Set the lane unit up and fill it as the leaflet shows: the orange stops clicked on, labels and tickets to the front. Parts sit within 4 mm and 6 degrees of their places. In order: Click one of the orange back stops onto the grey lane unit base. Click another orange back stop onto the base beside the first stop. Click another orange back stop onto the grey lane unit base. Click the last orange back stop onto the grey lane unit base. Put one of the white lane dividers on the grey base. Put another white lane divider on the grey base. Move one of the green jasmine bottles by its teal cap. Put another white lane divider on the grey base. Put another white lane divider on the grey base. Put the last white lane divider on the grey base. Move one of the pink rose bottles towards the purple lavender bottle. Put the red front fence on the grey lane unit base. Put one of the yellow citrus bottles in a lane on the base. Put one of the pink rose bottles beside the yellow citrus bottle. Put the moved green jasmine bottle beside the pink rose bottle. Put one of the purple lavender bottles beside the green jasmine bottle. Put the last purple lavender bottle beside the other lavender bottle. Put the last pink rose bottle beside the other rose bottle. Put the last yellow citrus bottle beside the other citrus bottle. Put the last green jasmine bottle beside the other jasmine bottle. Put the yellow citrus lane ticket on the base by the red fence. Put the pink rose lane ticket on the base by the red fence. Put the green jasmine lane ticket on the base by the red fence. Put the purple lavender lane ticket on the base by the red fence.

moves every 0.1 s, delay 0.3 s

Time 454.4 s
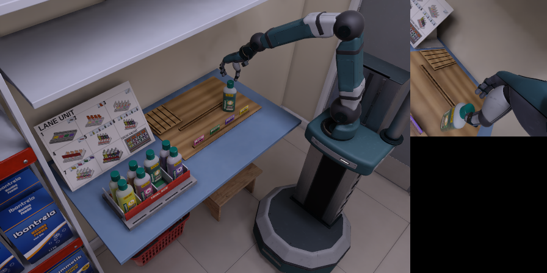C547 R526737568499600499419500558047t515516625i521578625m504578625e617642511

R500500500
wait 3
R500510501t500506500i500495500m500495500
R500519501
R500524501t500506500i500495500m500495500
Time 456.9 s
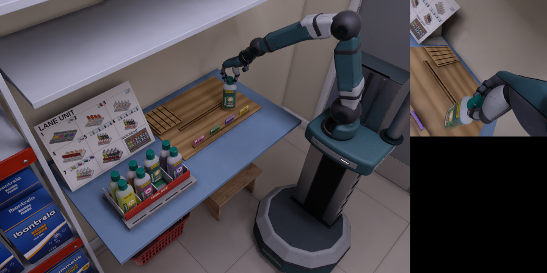C547 R526740566500600500416500555025t515526624i521566625m504566625e615643512

R474477446499487500500
R471476445499487500500
R471477446499487500500
R470477446500488500500
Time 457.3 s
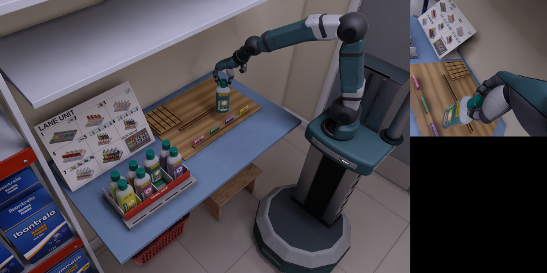C547 R516730547500600501408500540025t515526624i521566625m504566625e617641506

R470477446500488500500
R469477446499488500500
R468478447499489501500
R468478448499489501500
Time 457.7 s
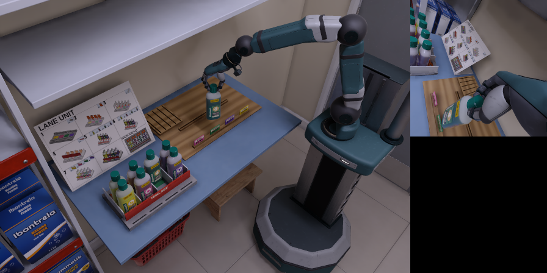C547 R505721526500600500403500523025t515526624i521566625m504566625e616641503

R467478448500490500500
R467478448500490500500
R466479448500491501500
R467481448499491501500
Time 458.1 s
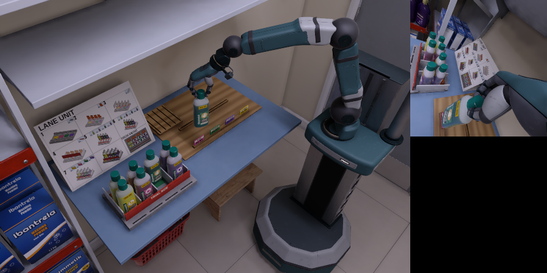C547 R492712505500600500400500507024t515526624i521566625m504566625e609643500

R466482448500492501500
R466484449500492500500
R466486449500492500500
R466491448500492501500
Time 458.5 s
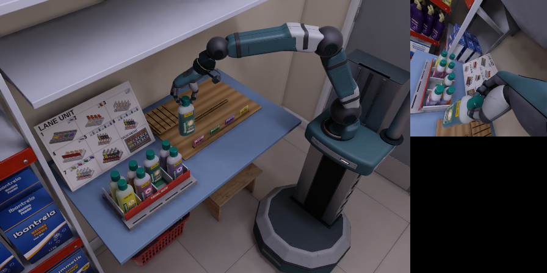C547 R478704485500600500400500494024t515526624i521566625m504566625e596648496

R467498448499493501500
R471515452499494501500
R477531460499495501500
R485542472500496501500
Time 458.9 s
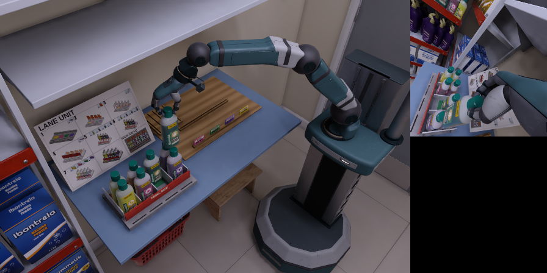C547 R463700464501600501402501482024t515526624i521566625m504566625e579660489

R492544484
R497541493
R500534497
R500525499500500501500
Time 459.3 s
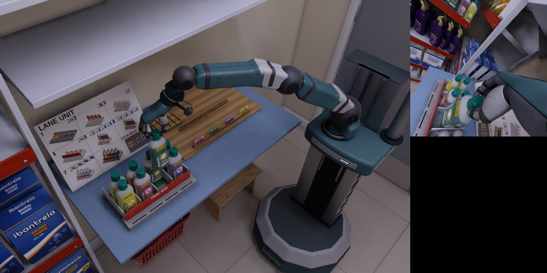C547 R455714450501600501403501476024t515526624i521566625m504566625e567676481

R500517499
R500508500
hold
hold
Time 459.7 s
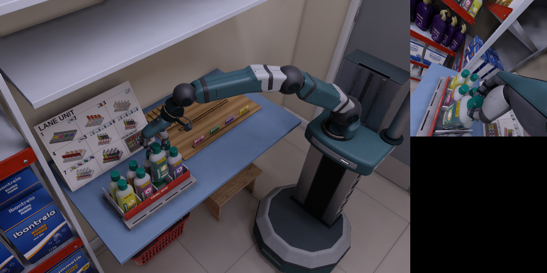C547 R454727449500600500403500476024t515526624i521566625m504566625e567675481

hold
hold
hold
hold
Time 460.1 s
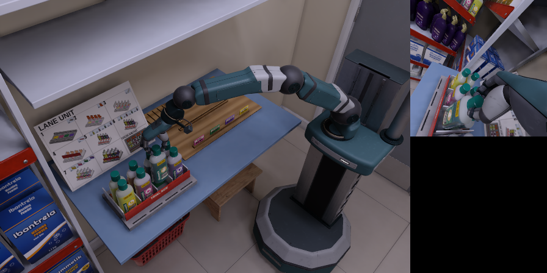C547 R454729448500600500403500476024t515526624i521566625m504566625e567675481

hold
R501501501
R502504502
R503506503
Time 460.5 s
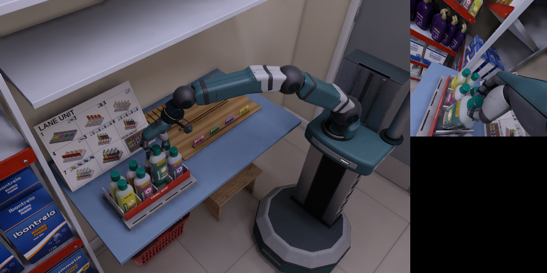C547 R454729449500600500403500476024t515526624i521566625m504566625e567675481

R502506502500501501500
R501510501
R501514501
R499520502500500500500
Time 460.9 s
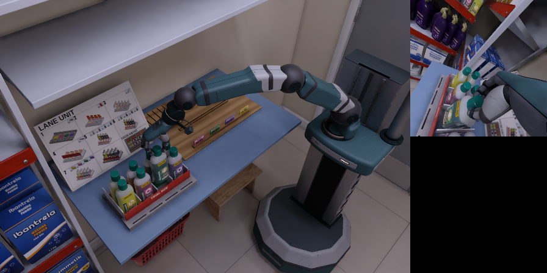C547 R455731449500600500403500476024t515526624i521566625m504566625e568674481

R498522502
R497523502
R497521502
R498518502500501500500
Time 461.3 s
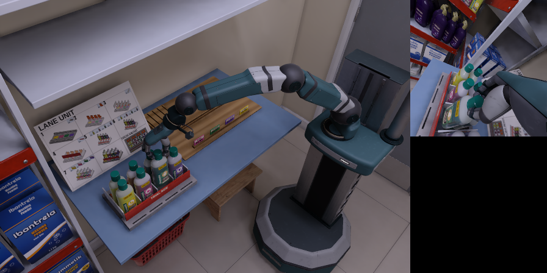C547 R455738450499600500403499476024t515526624i521566625m504566625e568674481

R499513501
hold
R501500500
hold
